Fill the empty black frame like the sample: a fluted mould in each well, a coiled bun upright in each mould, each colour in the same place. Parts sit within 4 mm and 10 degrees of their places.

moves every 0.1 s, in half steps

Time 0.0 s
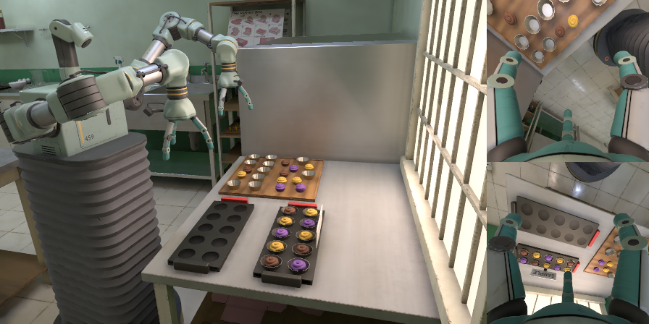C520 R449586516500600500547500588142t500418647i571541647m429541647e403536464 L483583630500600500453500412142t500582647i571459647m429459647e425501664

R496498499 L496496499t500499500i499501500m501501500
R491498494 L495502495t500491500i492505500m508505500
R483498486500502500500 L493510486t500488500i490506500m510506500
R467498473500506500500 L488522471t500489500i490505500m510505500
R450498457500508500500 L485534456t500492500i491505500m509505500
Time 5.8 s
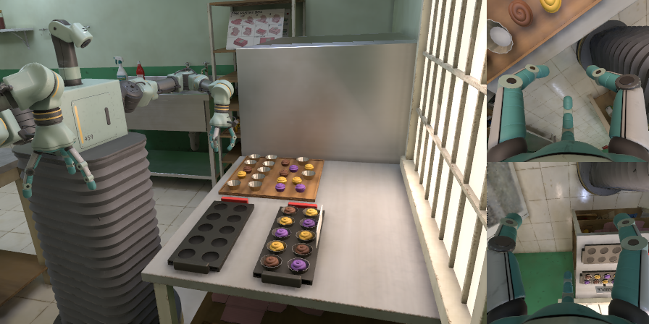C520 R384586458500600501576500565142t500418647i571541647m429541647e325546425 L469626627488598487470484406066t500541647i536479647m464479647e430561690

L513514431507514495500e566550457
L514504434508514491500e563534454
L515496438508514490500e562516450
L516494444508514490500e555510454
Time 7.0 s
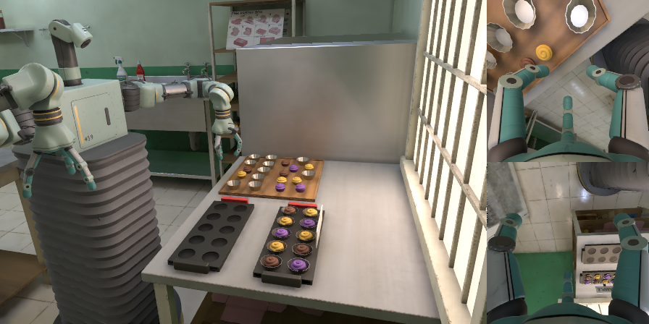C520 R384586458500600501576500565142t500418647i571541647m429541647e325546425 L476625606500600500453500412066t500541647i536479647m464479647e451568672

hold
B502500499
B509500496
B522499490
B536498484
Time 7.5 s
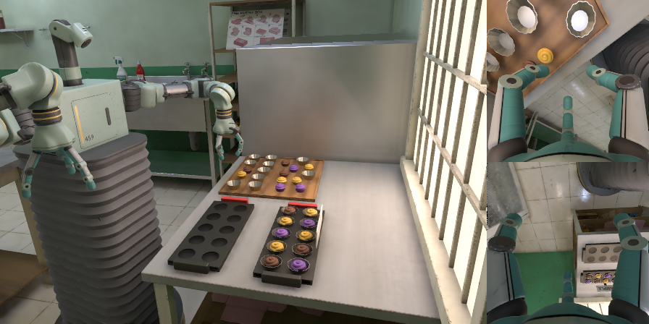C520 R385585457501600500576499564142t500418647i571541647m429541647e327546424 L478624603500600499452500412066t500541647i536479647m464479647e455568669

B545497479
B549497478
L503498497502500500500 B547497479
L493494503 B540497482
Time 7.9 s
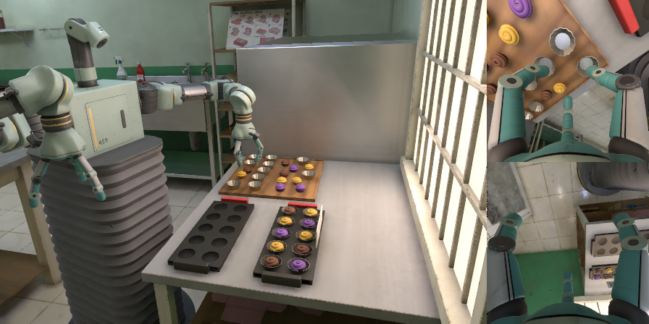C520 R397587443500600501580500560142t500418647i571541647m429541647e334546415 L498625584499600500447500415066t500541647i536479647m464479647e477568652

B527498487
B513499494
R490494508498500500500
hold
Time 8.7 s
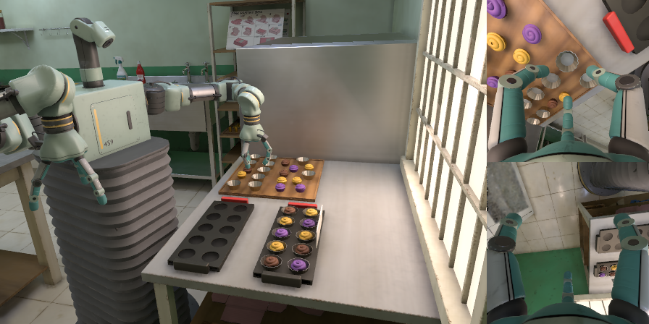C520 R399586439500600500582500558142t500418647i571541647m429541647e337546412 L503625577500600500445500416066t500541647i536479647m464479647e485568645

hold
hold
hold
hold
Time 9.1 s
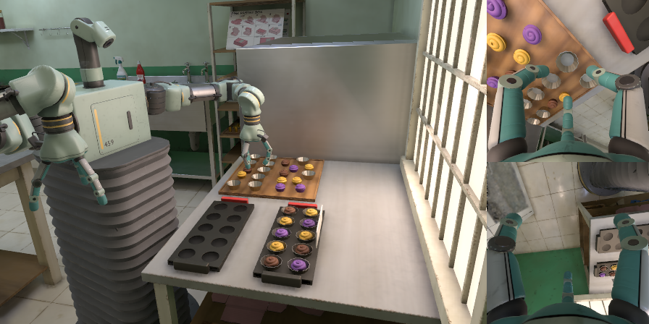C520 R399586439500600500582500558142t500418647i571541647m429541647e337546412 L503624578500600500445500416066t500541647i536479647m464479647e485568646

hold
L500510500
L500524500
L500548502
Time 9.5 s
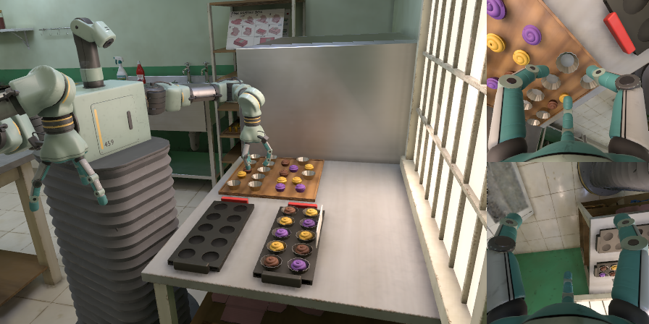C520 R399586439500600500582500558142t500418647i571541647m429541647e337546412 L504626577500600500445500416066t500541647i536479647m464479647e485568645

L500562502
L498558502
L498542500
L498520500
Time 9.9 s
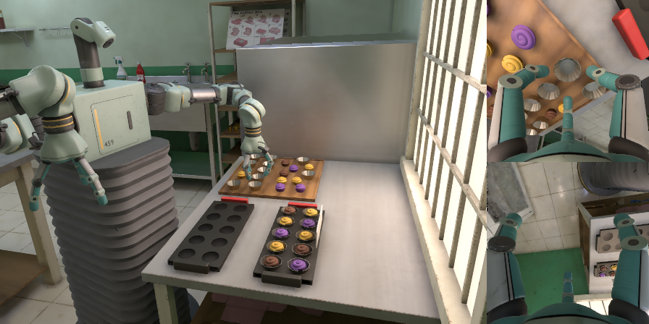C520 R399586439500600500582500558142t500418647i571541647m429541647e337546412 L504636578500600500445500416066t500541647i536479647m464479647e485572645

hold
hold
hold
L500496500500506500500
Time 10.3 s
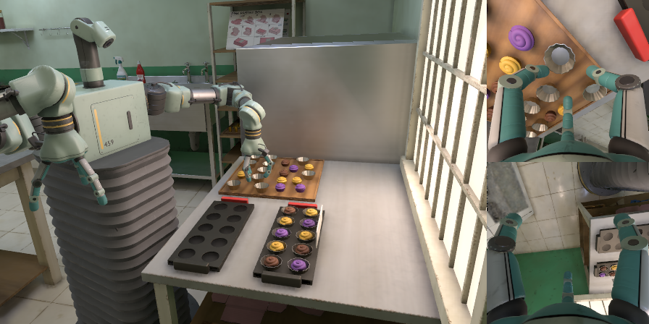C520 R399586439500600500582500558142t500418647i571541647m429541647e337546412 L504638577500600500445500416066t500541647i536479647m464479647e485572645

L505494497500512500500
L512494490500522500500
L517494487500530500500
L520496484500534500500
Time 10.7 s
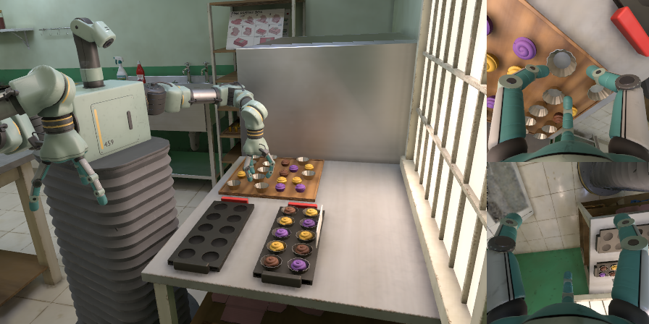C520 R399586439500600500582500558142t500418647i571541647m429541647e337546412 L506637576500600500434500425066t500541647i536479647m464479647e486572643

L519498486500534500500
L515500489500528500500
L509502494498520500500
hold
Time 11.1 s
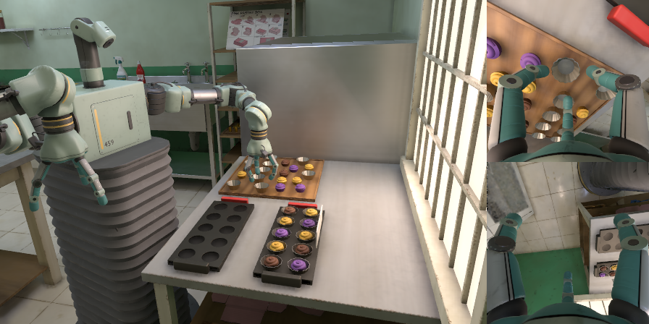C520 R399586439500600500582500558142t500418647i571541647m429541647e337546412 L509637574500600500423500437066t500541647i536479647m464479647e488572641

L500500500
hold
hold
L500510498
L503524497
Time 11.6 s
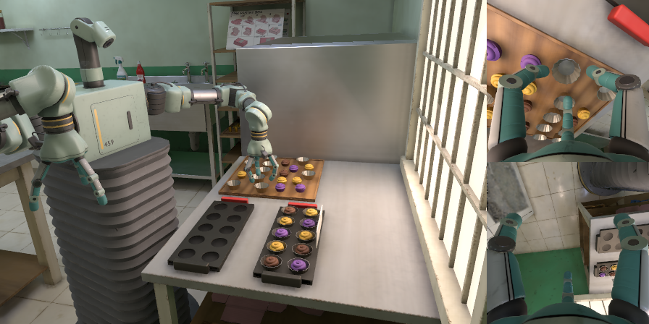C520 R399586439500600500582500558142t500418647i571541647m429541647e337546412 L509639573500600500422500437066t500541647i536479647m464479647e488572641

L503538497
L500540500
L500532500500502498500
L498520502
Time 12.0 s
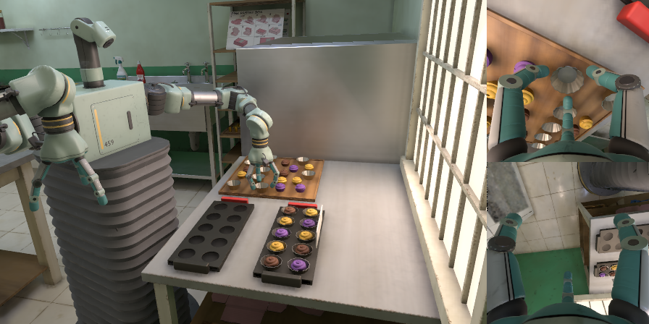C520 R399586439500600500582500558142t500418647i571541647m429541647e337546412 L510645573500600500422500437066t500541647i536479647m464479647e488575640

hold
L498502502500500500500
hold
Lt500496500i496502500m504502500
Lt500495500i495503500m505503500
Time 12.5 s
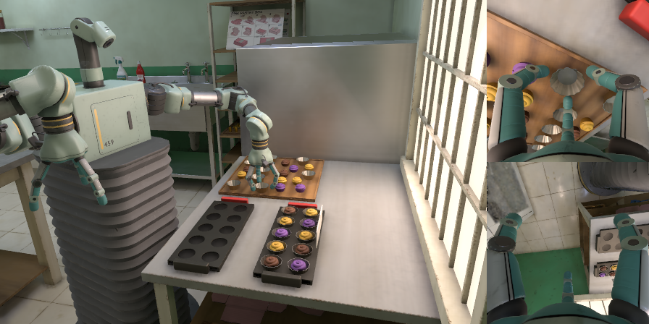C520 R399586439500600500582500558142t500418647i571541647m429541647e337546412 L510646573500600500422500438064t500540647i535480647m465480647e488576639

Lt500495500
Lt500495500i495503500m505503500
Lt500497500i498501500m502501500
Lt500496499i495503498m505503498
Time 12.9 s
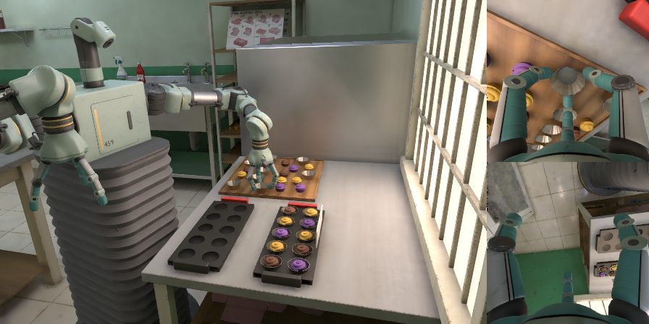C520 R399586439500600500582500558142t500418647i571541647m429541647e337546412 L510646573500600500422500438054t500535647i531482647m469482647e488576639

Li494504498m506504498
hold
Lt500496499m505503499
Li495503499
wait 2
L498484500
L498470500
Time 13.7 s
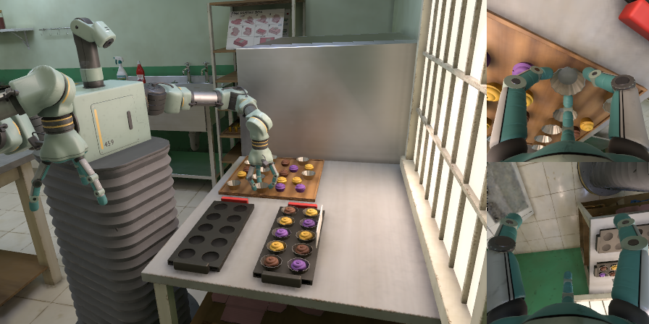C520 R399586439500600500582500558142t500418647i571541647m429541647e337546412 L510646573500600500422500438053t500535647i530483647m470483647e488576639

L496448491
L490436479500502500500
L477440446500506500500
L463454414500510500500
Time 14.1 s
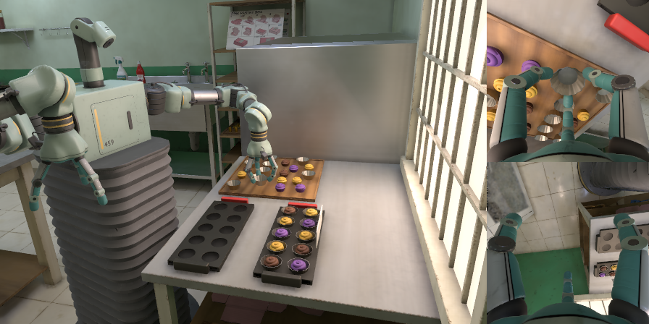C520 R399586439500600500582500558142t500418647i571541647m429541647e337546412 L508637570500600500421500439053t500535647i530483647m470483647e490573637

L454476390500512500500
L451488383500510500500
L450496381500510500500
L449498383500510500500
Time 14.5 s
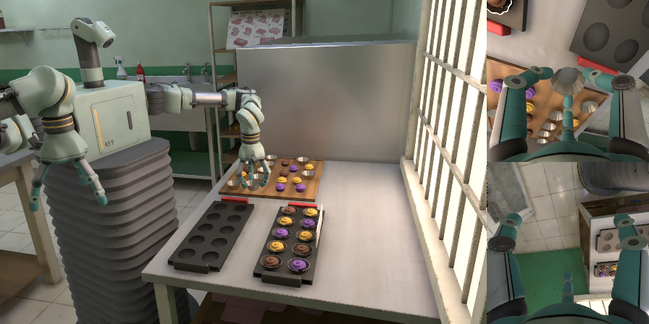C520 R399586439500600500582500558142t500418647i571541647m429541647e337546412 L500634549500600500417500444053t500535647i530483647m470483647e498574620

L451498383500512500500
L451498383500512500500
L451498383500512500500
L451498383498510500500
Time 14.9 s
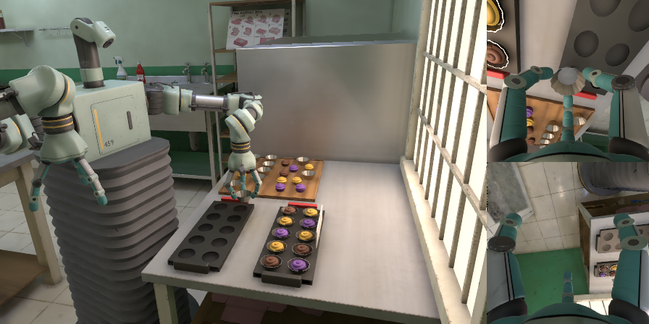C520 R399586439500600500582500558142t500418647i571541647m429541647e337546412 L492634528500600501413500450053t500535647i530483647m470483647e502576597

L451498383498510500500
L451498383498510500500
L451496383500512500500e480506373
L451496385500512500500e472504373
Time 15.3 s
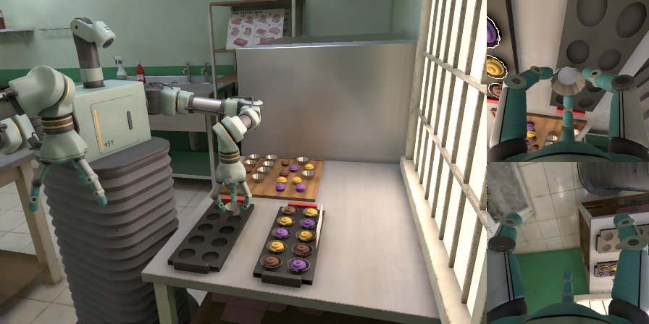C520 R399586439500600500582500558142t500418647i571541647m429541647e337546412 L483634507500600501410500456053t500535647i530483647m470483647e500576575

L451496385498512500500e465504378
L453498386498510500500e458500381
L453498384498510500500e451498385
L452500388498510500500e443498384
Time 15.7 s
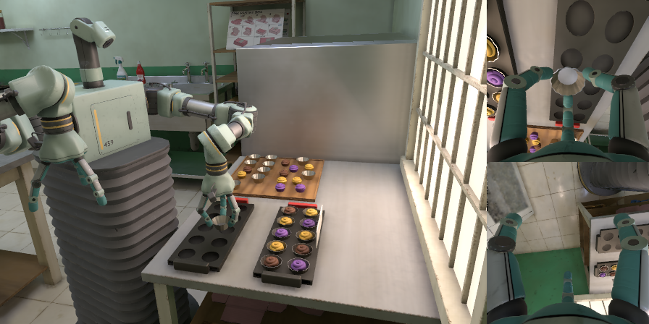C520 R399586439500600500582500558142t500418647i571541647m429541647e337546412 L475634485500600501408500462053t500535647i530483647m470483647e493576553

L458504399498510500500e443502402
L464512419498508500500
L477516446498506500500
L484516468
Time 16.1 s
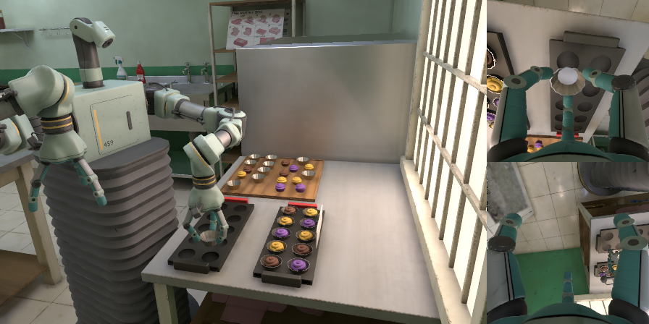C520 R399586439500600500582500558142t500418647i571541647m429541647e337546412 L468636469500600500406500467053t500535647i530483647m470483647e484577538

L494510489
L498504498
hold
hold
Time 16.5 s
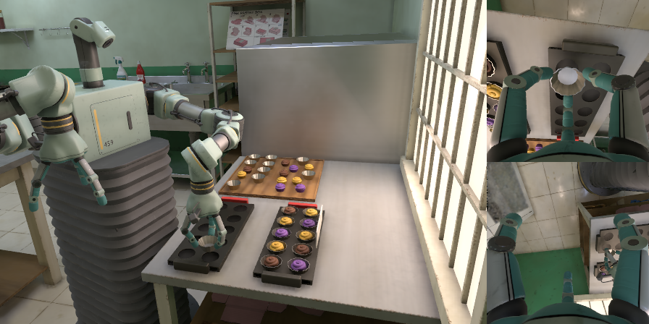C520 R399586439500600500582500558142t500418647i571541647m429541647e337546412 L467638467500600500405500467053t500535647i530483647m470483647e483577536

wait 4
L501496504
hold
hold
hold
L499512504500502500500
L501528504
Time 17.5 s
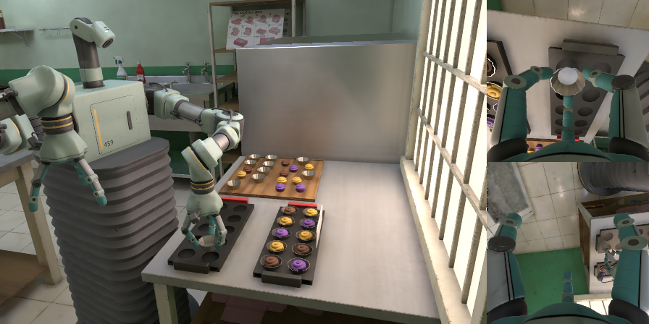C520 R399586439500600500582500558142t500418647i571541647m429541647e337546412 L468638467500600500405500468053t500535647i530483647m470483647e483578536

L501544504
L501546504
L499536504
L499524504t500497499i497502499m504501499
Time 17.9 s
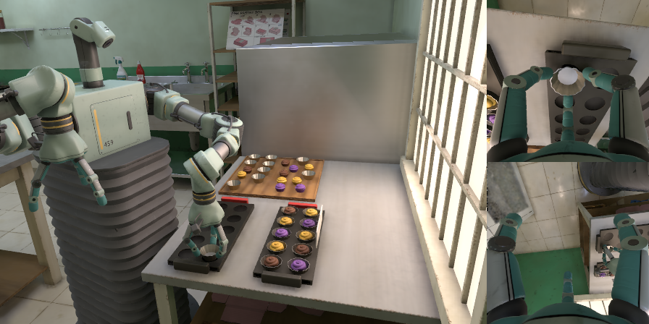C520 R399586439500600500582500558142t500418647i571541647m429541647e337546412 L468646467500600500405500468053t500535647i530483647m470483647e482582537

Lt500499500i499501500m501500500
L500502502t500501500i501500500m499500500
Lt500502500i502499500m498499500
Lt500504500i503498500m497499500
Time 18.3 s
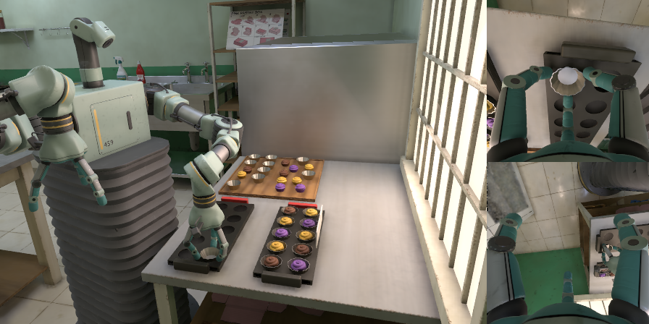C520 R399586439500600500582500558142t500418647i571541647m429541647e337546412 L468648467500600500405500468056t500536647i531482647m469482647e482583537

hold
hold
Lm499499500
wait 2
L499484504
L499468504t500502500i502499500m498499500
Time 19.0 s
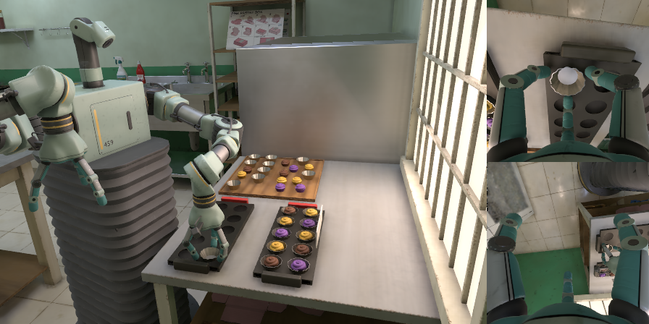C520 R399586439500600500582500558142t500418647i571541647m429541647e337546412 L468647467500600500405500468061t500539647i534481647m466481647e482583537

L500444510
L502430521
L506434557e536468540
L513450593e552486574
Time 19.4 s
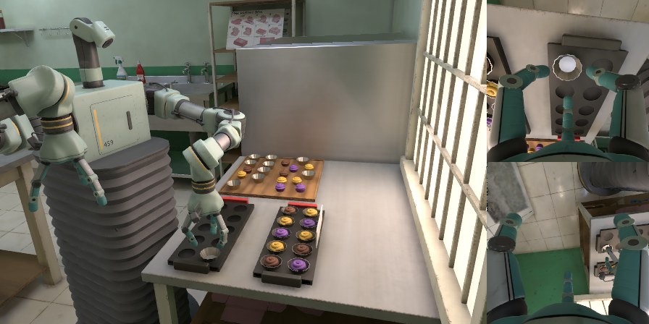C520 R399586439500600500582500558142t500418647i571541647m429541647e337546412 L468637471500600500405500468065t500541647i535480647m465480647e485577539

L517472622
L517486632
L516496634
L515498632
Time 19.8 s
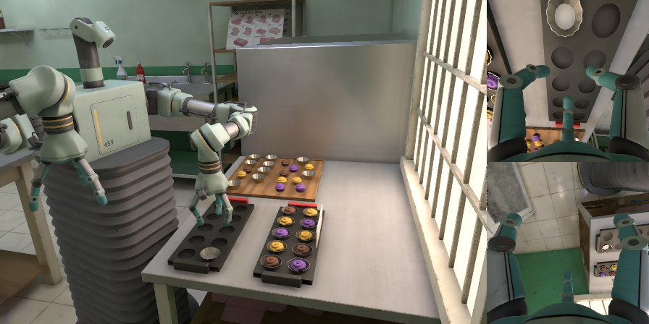C520 R399586439500600500582500558142t500418647i571541647m429541647e337546412 L471634493501600499405500468065t500541647i535480647m465480647e496577559

L515498632
L515498632e526506620
L517498632
L517498632
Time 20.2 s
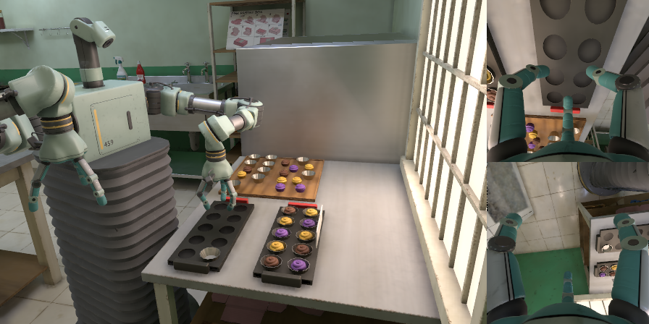C520 R399586439500600500582500558142t500418647i571541647m429541647e337546412 L474634516500600499405500468065t500541647i535480647m465480647e501577581

L517498632
L515498632
L515498632
L517498630
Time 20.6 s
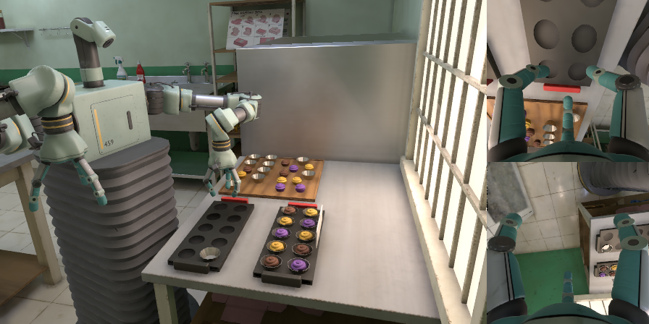C520 R399586439500600500582500558142t500418647i571541647m429541647e337546412 L477634539500600500405500468065t500541647i535480647m465480647e501575606

L517498630
L517498632
L515500632
L513502630
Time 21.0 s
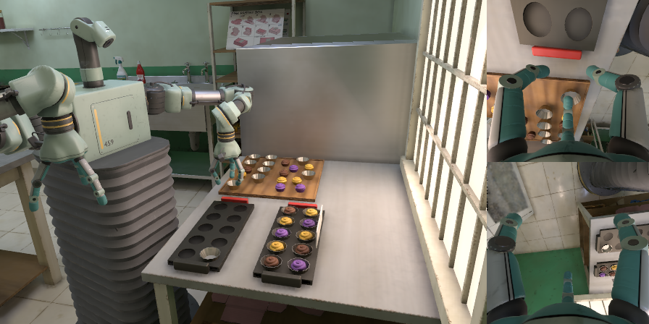C520 R399586439500600500582500558142t500418647i571541647m429541647e337546412 L481634563500600499405500468065t500541647i535480647m465480647e493572632

L513506613
L511510594
L507516565
L504516540
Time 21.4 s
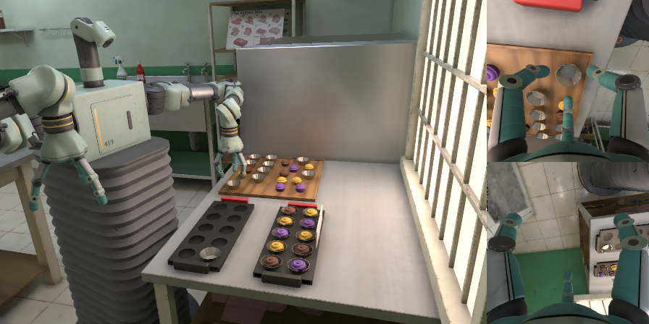C520 R399586439500600500582500558142t500418647i571541647m429541647e337546412 L483636581500600500405500468065t500541647i535480647m465480647e481569651

L502512519
hold
hold
hold
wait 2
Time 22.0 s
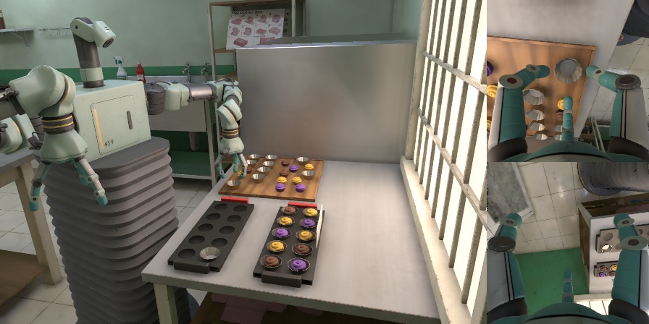C520 R399586439500600500582500558142t500418647i571541647m429541647e337546412 L483637583500600500405500468065t500541647i535480647m465480647e479569653

L498498498
hold
L498498498
hold
hold
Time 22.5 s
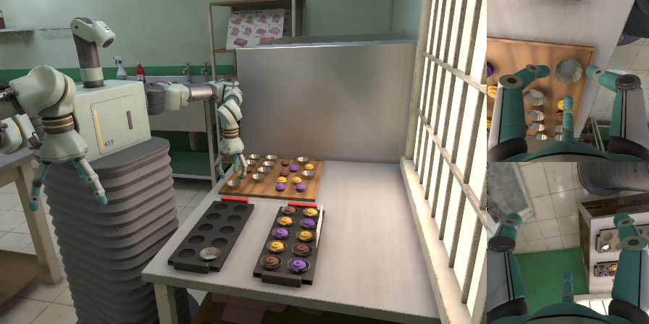C520 R399586439500600500582500558142t500418647i571541647m429541647e337546412 L483637582500600500405500468065t500541647i535480647m465480647e480569652

L496512501
L496526501
L495538503
L500540502
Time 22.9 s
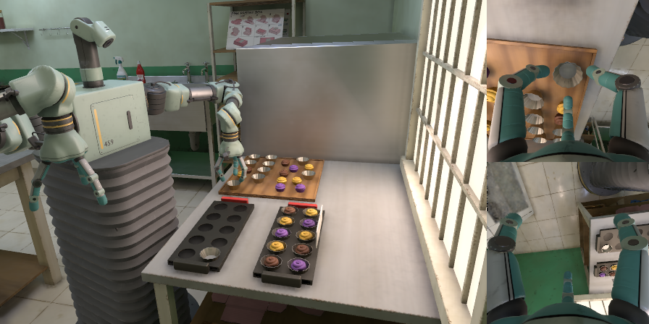C520 R399586439500600500582500558142t500418647i571541647m429541647e337546412 L483641582500600500405500468065t500541647i535480647m465480647e480570652

L500532502
L500520500
L498508500
hold
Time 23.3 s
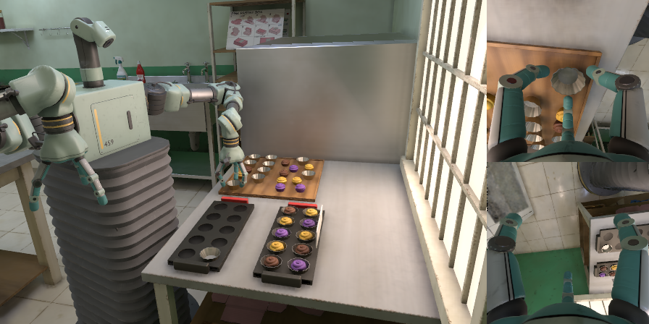C520 R399586439500600500582500558142t500418647i571541647m429541647e337546412 L483646583500600500405500468065t500541647i535480647m465480647e480572651

hold
Lt500496500i496502500m504502500
Lt500495500m505502500
Lt500495500i495502500m505502500
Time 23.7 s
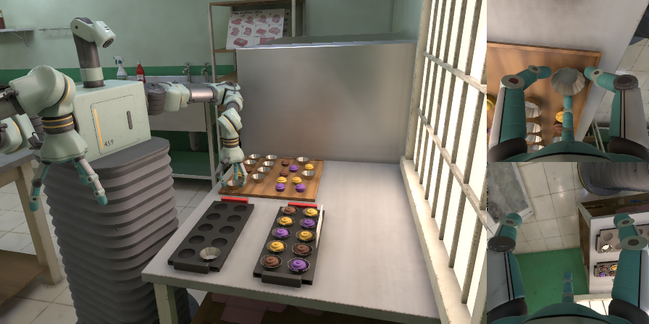C520 R399586439500600500582500558142t500418647i571541647m429541647e337546412 L483646583500600500405500468058t500537647i532481647m468481647e480572651

Lt500495500i495503500m505503500
Lt500495500i495503500m504503500
Lt500498499i497502499m503502499
Lt500496498i495503498m506503498
hold
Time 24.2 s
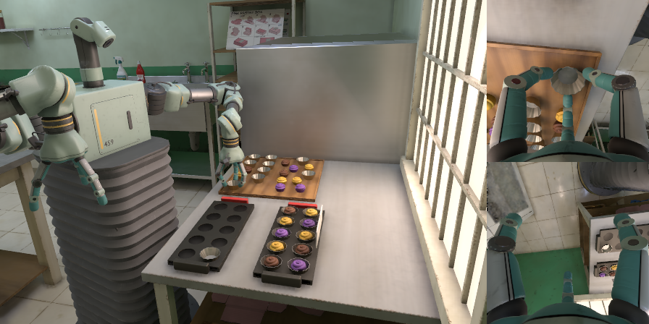C520 R399586439500600500582500558142t500418647i571541647m429541647e337546412 L483646583500600500405500468052t500534646i530483647m471483647e480572651

hold
Lm505503499
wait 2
L498484502
L498470500
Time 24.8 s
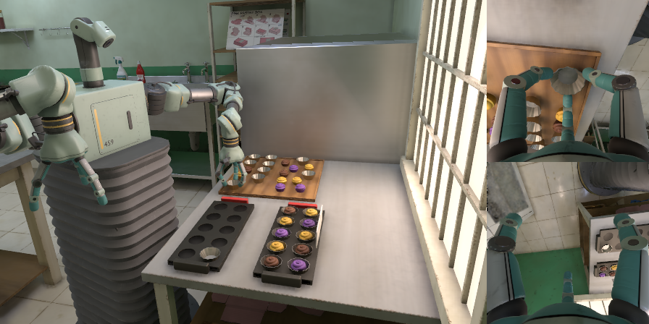C520 R399586439500600500582500558142t500418647i571541647m429541647e337546412 L483645583500600500405500468052t500534646i530483646m471483647e480572651

L498448491
L499436475
L499440438500502500500
L496456403500504500500
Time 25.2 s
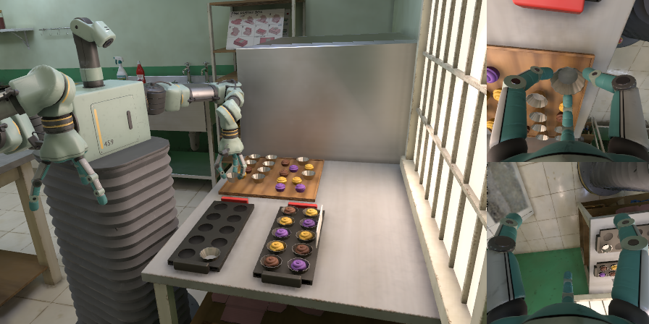C520 R399586439500600500582500558142t500418647i571541647m429541647e337546412 L483635576500600500405500469052t500534646i530483646m471483647e483570648

L495478378502506500500
L493490370500506500500
L489496371500506500500
L486498372498506500500
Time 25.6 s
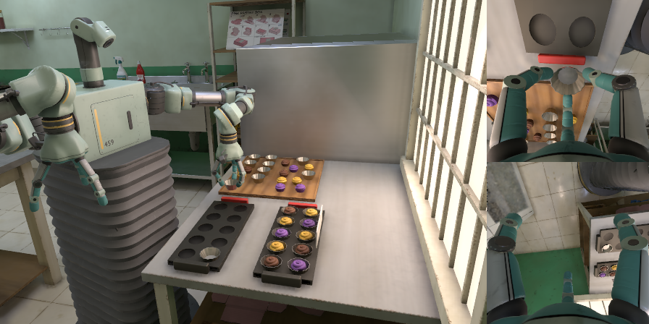C520 R399586439500600500582500558142t500418647i571541647m429541647e337546412 L482634553500600500404500472052t500534646i530483646m471483647e496573625

L482498373500506500500
L478498373
L472498373500504500500
L468498374498506500500
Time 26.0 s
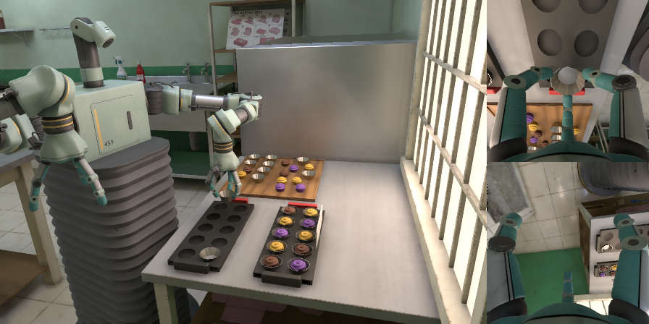C520 R399586439500600500582500558142t500418647i571541647m429541647e337546412 L478634530500600501403500475052t500534646i530483646m471483647e502575599

L463498378498506500500
L458498381498506500500e488510366
L451496383498506500500e479510369
L447496384498506500500e470510371
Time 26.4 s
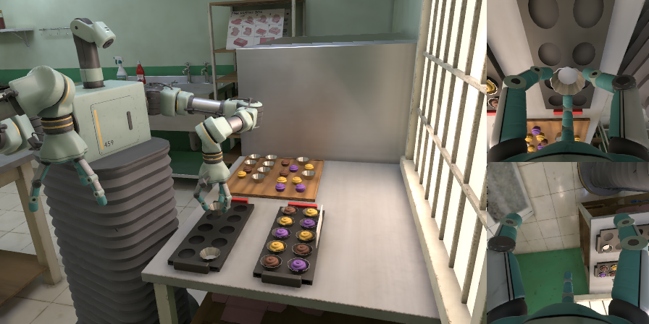C520 R399586439500600500582500558142t500418647i571541647m429541647e337546412 L470634508500600501402500479052t500534646i530483646m471483647e500577574

L445496386498506500500
L442498387498506500500
L438500389
L437502392498506500500
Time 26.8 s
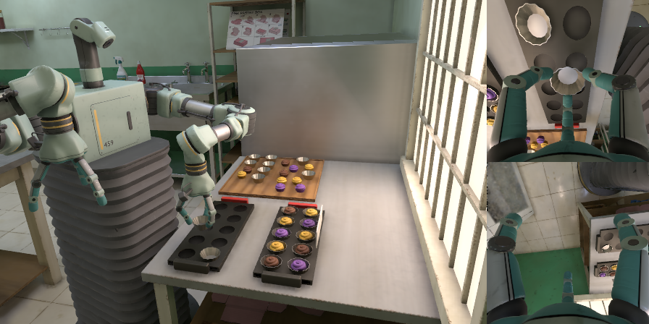C520 R399586439500600500582500558142t500418647i571541647m429541647e337546412 L460634487500600501402500482052t500534646i530483646m471483647e493577552

L442506406e441508402
L451510424498504500500e447510421
L466514450e460514447
L478516469498502500500e472516467
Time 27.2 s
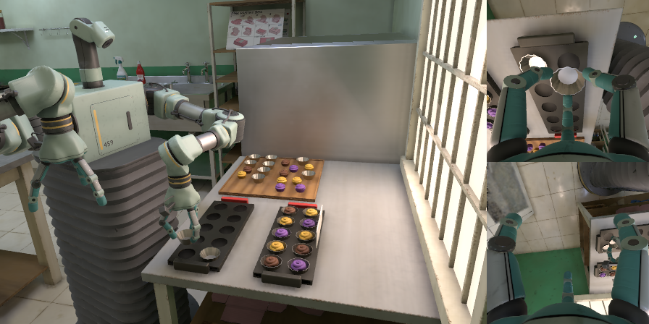C520 R399586439500600500582500558142t500418647i571541647m429541647e337546412 L452636474500600500401500484052t500534646i530483646m471483647e484578537

hold
L497504497
hold
hold
hold
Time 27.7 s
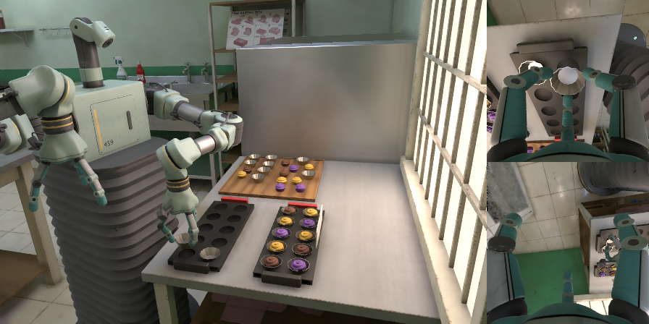C520 R399586439500600500582500558142t500418647i571541647m429541647e337546412 L451638473500600500401500485052t500534646i530483646m471483647e482579536

hold
hold
L501496506
hold
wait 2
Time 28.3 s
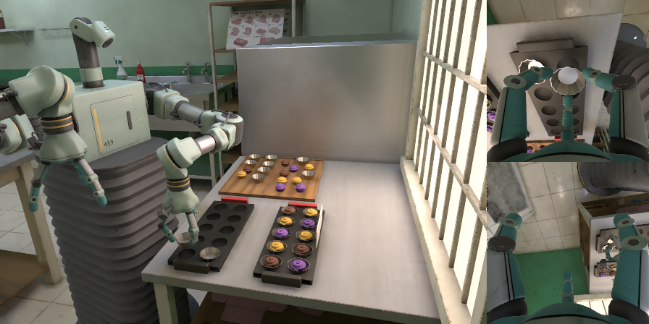C520 R399586439500600500582500558142t500418647i571541647m429541647e337546412 L451638473500600500401500485052t500534646i530483646m471483647e482579536

hold
L498512502
L498528502
L498544502t500497500i494502499m505504498
L500546502
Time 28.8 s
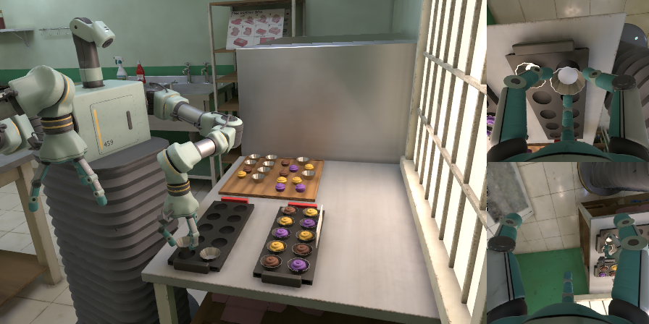C520 R399586439500600500582500558142t500418647i571541647m429541647e337546412 L451642473500600500401500485052t500534646i530483646m471483647e482582536

L500536502
L500522502500500500500t500497499i496501499m504502499
Lt500499500i499501500m501501500
L499502504t500501500i501500500m500499500
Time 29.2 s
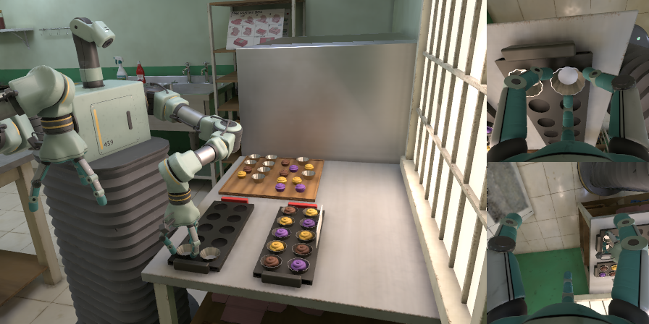C520 R399586439500600500582500558142t500418647i571541647m429541647e337546412 L451647473500600500401500485053t500535647i529482647m470483646e481585536

Lt500502500i502499500m498499500
Lt500503500i503498500m497498500
hold
Li502499500
